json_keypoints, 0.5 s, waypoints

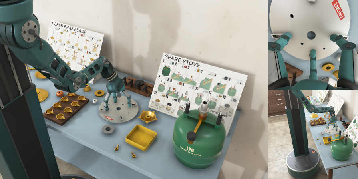R 105 447 25, -1 0 -100, -97 -25 1, 86, tips 0 -75 153, 54 31 155, -14 8 153. Base. Camera 717 -436 928, -39 69 -61, 87 49 0
{"arm": {"points": [106.6, 447.6, 144.5, 156.5, 460.5, 24.0, 54.0, 433.8, 25.1], "thumb": [0.0, -75.3, 152.5], "index": [54.2, 31.3, 154.8], "middle": [-13.9, 8.0, 152.7]}, "base": [0.0, 0.0, 0.000]}

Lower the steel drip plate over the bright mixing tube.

{"arm": {"points": [106.1, 446.9, 177.7, 173.5, 464.4, 57.7, 38.7, 429.2, 57.7], "thumb": [0.0, -98.0, 143.7], "index": [78.3, 45.2, 147.3], "middle": [-13.9, 8.0, 152.8]}}
